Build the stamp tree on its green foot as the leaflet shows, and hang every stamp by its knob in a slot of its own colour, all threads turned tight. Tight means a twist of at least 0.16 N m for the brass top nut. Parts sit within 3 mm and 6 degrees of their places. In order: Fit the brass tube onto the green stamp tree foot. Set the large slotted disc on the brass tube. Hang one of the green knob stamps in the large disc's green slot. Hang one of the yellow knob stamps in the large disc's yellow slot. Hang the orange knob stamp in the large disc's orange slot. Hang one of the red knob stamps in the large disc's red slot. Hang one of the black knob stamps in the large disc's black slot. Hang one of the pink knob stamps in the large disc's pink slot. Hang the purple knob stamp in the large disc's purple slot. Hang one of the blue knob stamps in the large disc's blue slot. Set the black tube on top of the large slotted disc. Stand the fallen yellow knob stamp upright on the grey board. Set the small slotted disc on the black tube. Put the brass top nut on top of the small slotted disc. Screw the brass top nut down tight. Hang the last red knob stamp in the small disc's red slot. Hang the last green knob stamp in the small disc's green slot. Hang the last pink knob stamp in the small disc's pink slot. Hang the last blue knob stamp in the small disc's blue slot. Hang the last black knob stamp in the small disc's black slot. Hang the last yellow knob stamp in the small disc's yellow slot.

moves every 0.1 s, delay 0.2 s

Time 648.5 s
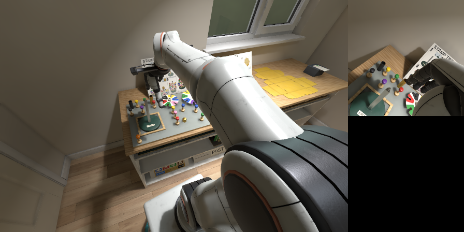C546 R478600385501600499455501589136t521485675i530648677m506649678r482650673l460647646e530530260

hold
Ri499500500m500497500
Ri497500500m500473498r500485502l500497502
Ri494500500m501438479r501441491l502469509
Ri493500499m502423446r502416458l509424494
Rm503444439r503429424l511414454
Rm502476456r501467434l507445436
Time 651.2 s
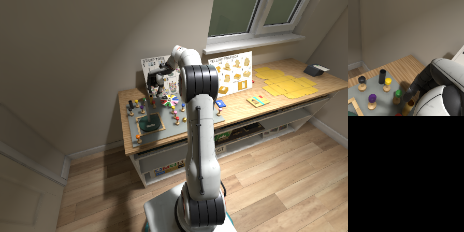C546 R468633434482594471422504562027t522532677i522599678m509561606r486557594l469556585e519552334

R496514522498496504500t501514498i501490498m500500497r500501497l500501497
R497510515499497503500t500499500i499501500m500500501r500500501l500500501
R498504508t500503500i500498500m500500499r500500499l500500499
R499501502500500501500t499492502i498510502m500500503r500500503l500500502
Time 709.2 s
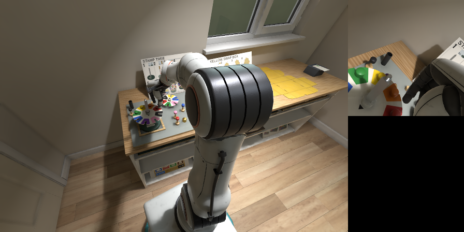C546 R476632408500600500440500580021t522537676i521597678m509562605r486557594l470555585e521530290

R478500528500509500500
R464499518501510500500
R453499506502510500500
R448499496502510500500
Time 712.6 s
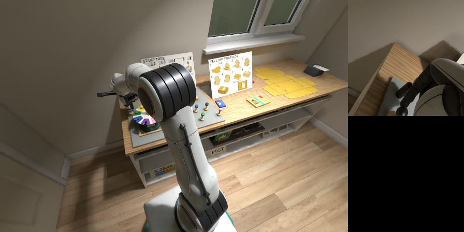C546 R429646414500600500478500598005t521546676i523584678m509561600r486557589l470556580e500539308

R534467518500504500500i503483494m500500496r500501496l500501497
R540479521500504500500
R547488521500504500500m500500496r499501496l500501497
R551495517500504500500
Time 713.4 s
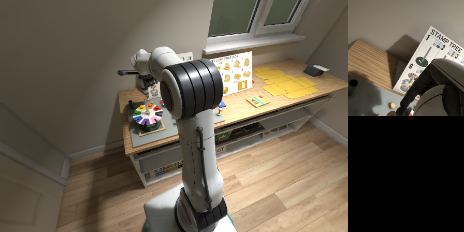C546 R461628427500600499489501599006t521546676i523584678m509562591r486558581l469559573e511535304

R546499474500504500500
R541499466500504500500
R535499463500503499500
R528499462499503498500
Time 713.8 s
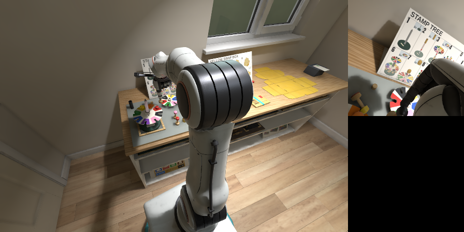C546 R482628421499600500495500600007t521546676i523584678m509564590r486560580l469559573e519531294

R518500467499503499500
R505502474499502499500
R493507477499502499500
R485512475498502499500
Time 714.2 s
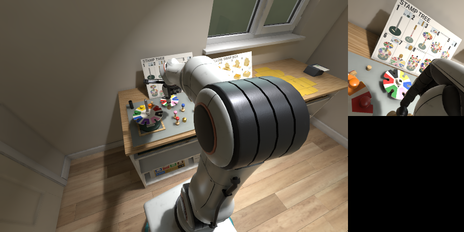C546 R495627406499600501500499600007t521546676i523584678m509564590r486560580l469559573e524529277

R485514477499502499500
R489511484
R494507490499501500500
R498502496
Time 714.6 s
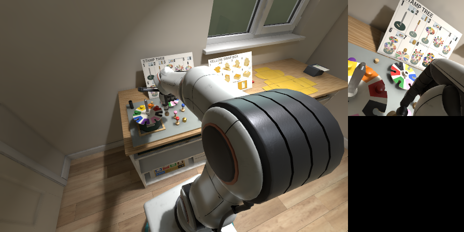C546 R491632396501600500503500600007t521546676i523584678m509564590r486560580l469559573e526529271

hold
hold
hold
R494501500
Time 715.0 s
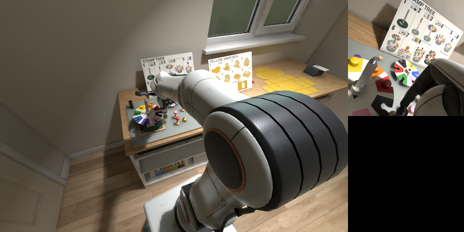C546 R489634393501600500504500600007t521546676i523584678m509564590r486560580l469559573e526529271

R488503500
R484504500
R484504501
R486505501
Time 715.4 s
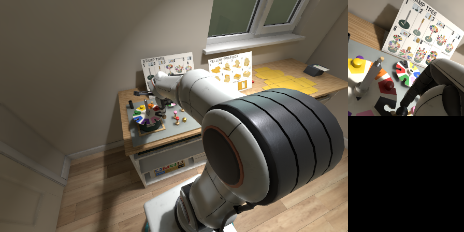C546 R486634393501600500504500600007t521546676i523584678m509564590r486560580l469559573e526529272

R490504500t502513496i502488496r500501500
R495502500t501504499i501496499
R498501500t500499500i500501500r500499500
Rt500499500r500499500
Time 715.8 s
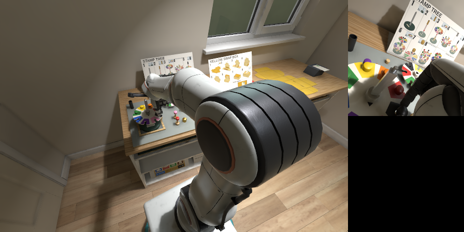C546 R480637394501600499504501600007t521546676i523584678m509564590r486560580l469559573e524529276

Rt500498500i500502500
R501499499t500498500i499502500
Rt500495500i499507500m500499502r500500502l500499502
Rt500492500i499510500m500501505r500497504l500500504
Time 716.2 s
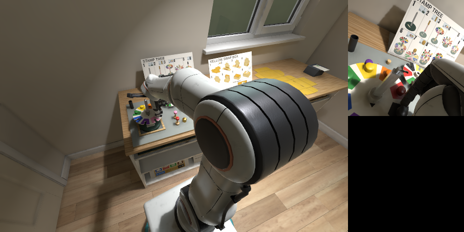C546 R479637394501600499504501600010t521543677i523586678m509564590r486559580l469559573e524529276

Rt500495500m500498509r500498508l500499505
Rm500499505r500499506l500499504
R501498500m500497507r500500504l502496505
R501493500m500498506r500500503l501497505
